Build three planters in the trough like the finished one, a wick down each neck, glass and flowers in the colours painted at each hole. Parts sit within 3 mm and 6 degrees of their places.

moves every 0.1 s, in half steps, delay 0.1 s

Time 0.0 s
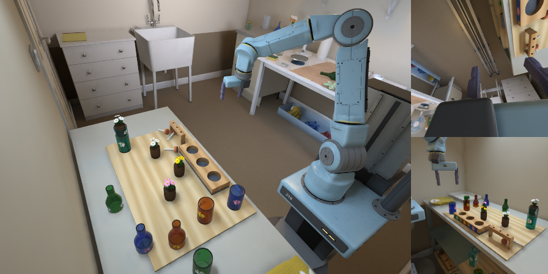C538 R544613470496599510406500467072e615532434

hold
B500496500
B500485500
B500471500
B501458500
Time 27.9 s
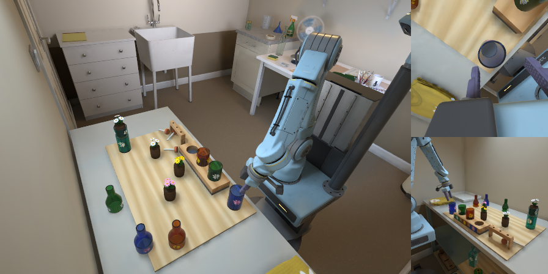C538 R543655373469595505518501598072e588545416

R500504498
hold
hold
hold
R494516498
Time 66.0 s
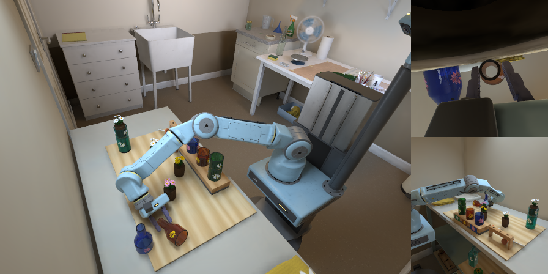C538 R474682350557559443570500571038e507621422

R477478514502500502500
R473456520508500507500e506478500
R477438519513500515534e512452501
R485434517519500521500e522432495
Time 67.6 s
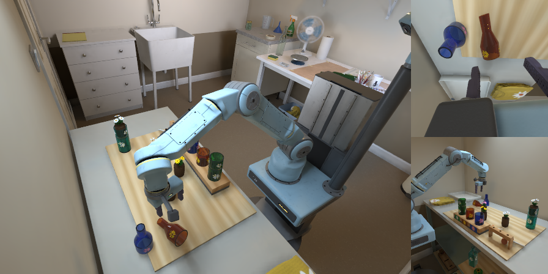C538 R478648344502600496568502573072e533579402

R534514466526500526500
R530526468526500528500
R526532472526498528500
R521540479526498526500e526514444
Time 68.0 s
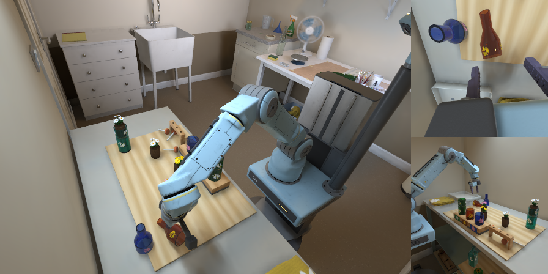C538 R485652337481597515568502574072e543576390

R517546483526500526500e522520444
R511546491521500523500
R506542494517498519500
R500536498511500511500
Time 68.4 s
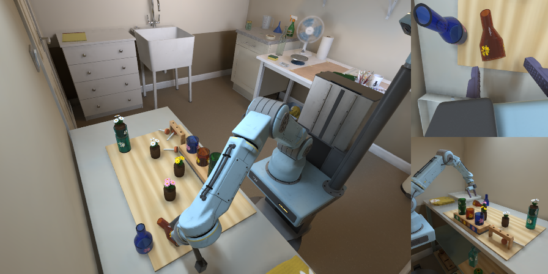C538 R489662334464588531567501574072e548579378

R502528500506500506500
R500514502
R500504500
hold
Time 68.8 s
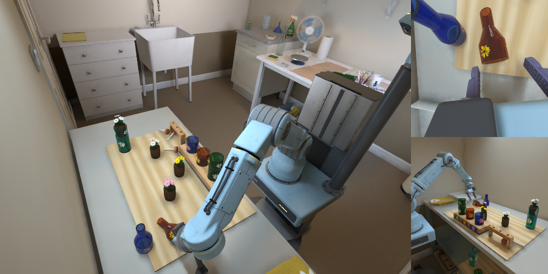C538 R489667334460585534567501575072e549582373

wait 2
R490522505500498500500
R481542511500496502500
R477552518
R481546521500498500500
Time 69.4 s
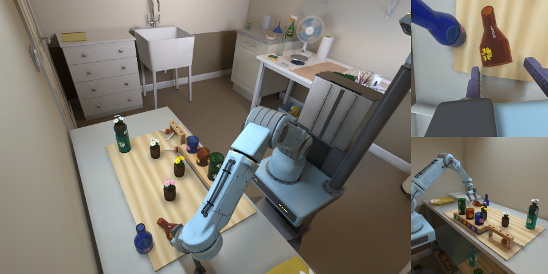C538 R486672335459585534566501576072e548585373

R487534519
R493518510
R498508504
hold
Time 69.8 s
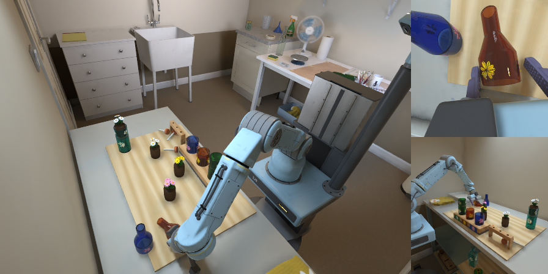C538 R484679338459585533565501576072e545588373

hold
R500500500500500500483
hold
hold
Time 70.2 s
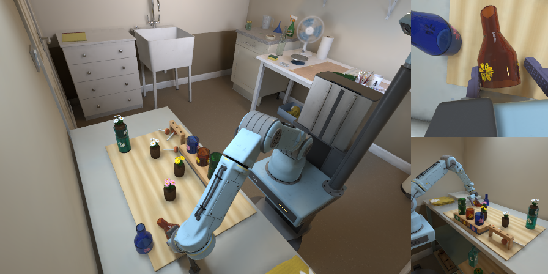C538 R483679338459585533565501576071e544588373

hold
R500500500500500500495
hold
hold
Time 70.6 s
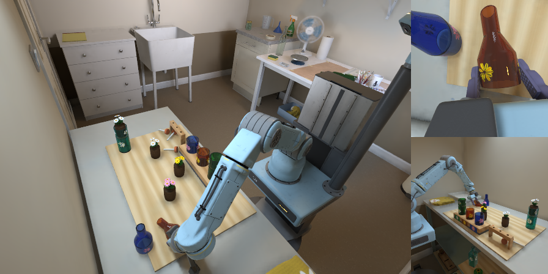C538 R483679338459585534565501576057e544588373

R500482500
R500460502
R503432510494504494500
R505414520485506489500e506446558
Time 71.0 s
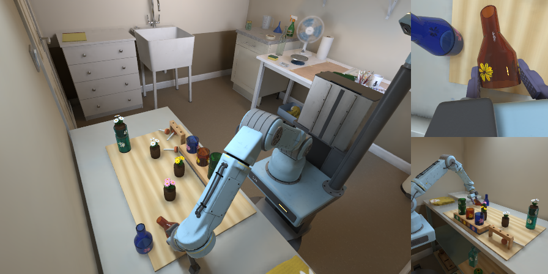C538 R483675339459585533565501576057e545586374

R508412534479508485500e503436580
R513418545473510482500
R516426555471512480500
R516434563471512478500
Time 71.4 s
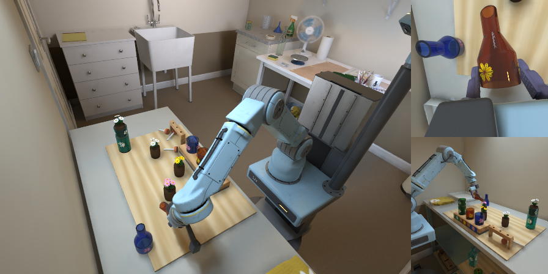C538 R485657345470593522570506572057e547573389

R516442567471510478500
R519446573471510478500
R519448577469512478500
R519454579469512478500
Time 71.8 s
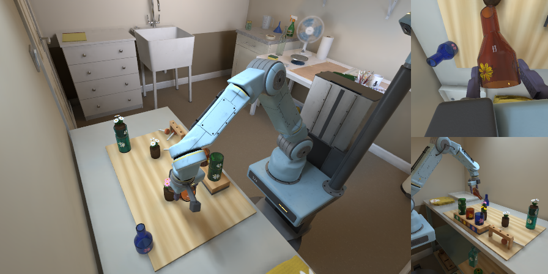C538 R489644360486599502576509564057e550562410

R519460581471510480500
R519462583471510480500
R519466585471512478500
R520470587471512478500
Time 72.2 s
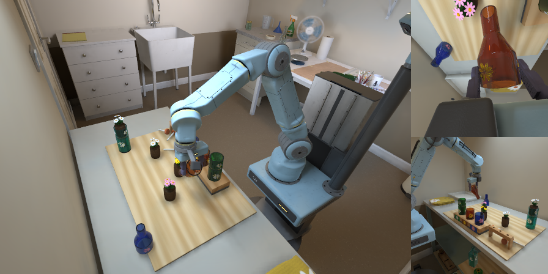C538 R493635377501598480583511555057e557555427

R520474587471512478500
R520478589469512478500
R520484589469510478500e512502563
R518488591471510480500
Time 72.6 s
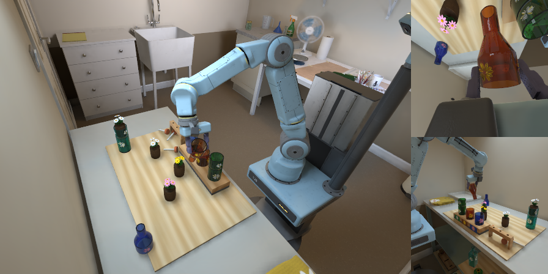C538 R497629396513590458589508545057e562552440

R518496589471512480500
R519506583473510480500
R517522571477508483500
R512532557483506489500
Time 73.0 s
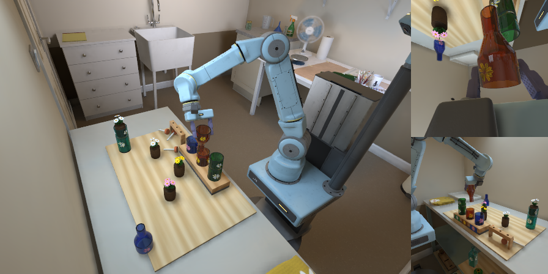C538 R502628415522576439593503537057e563554453

R506532534492504493500
R503526512
R500516502500500500500
hold
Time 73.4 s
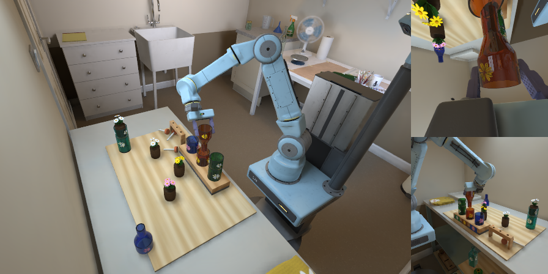C538 R503635423524569432594500534057e561557460

hold
hold
hold
R500520500
R500540502
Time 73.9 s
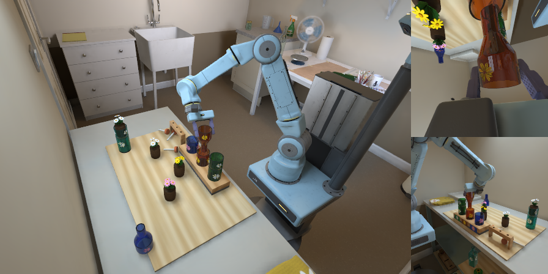C538 R503636423523570432594501534057e560558460

R500554502
R500556502502500500500e473522520
R500554500
R500546502
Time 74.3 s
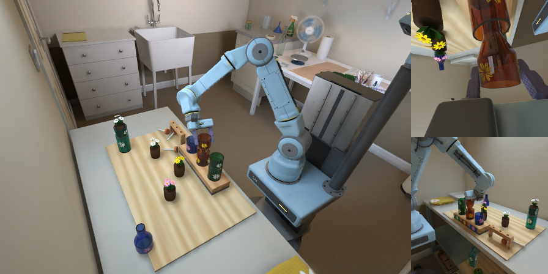C538 R503647424524570432594501534057e556561463

R500532500
R500520500
hold
hold
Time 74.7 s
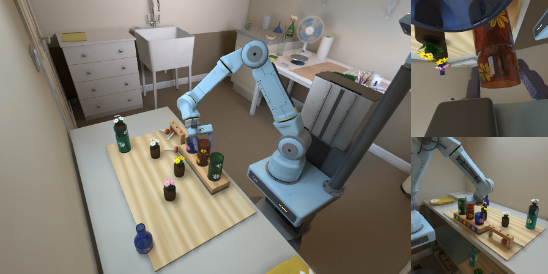C538 R503654424524570433594501534057e552564465

hold
R500500500500500500512
hold
hold
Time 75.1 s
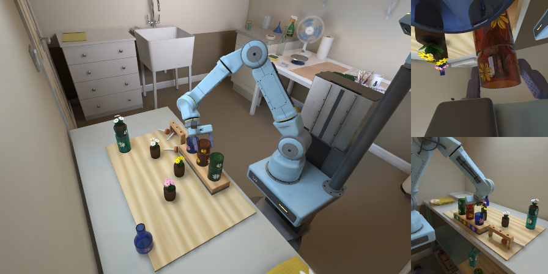C538 R503654424524570433594501534064e552564465

hold
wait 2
R498500500
R494498500
R491490509
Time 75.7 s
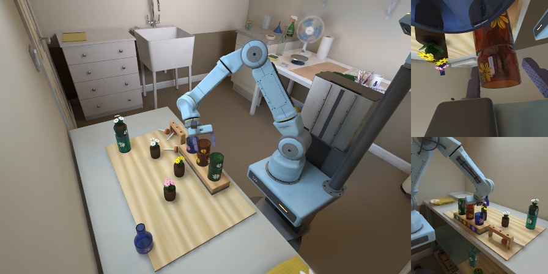C538 R503654424524570433594501534069e552565465

R489478521
R486458539
R477442544498500500500
R456444509496500498500
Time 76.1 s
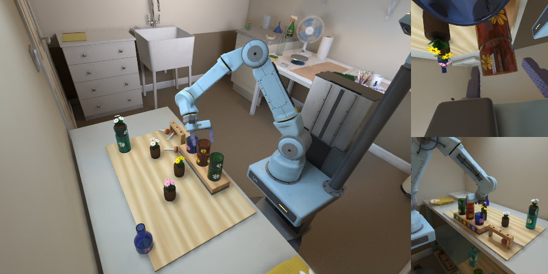C538 R500649428524570433594501534069e553564465

R442458464492502497500
R435478428488502497500
R440494416486502497500
R442506408486502497500e445540483
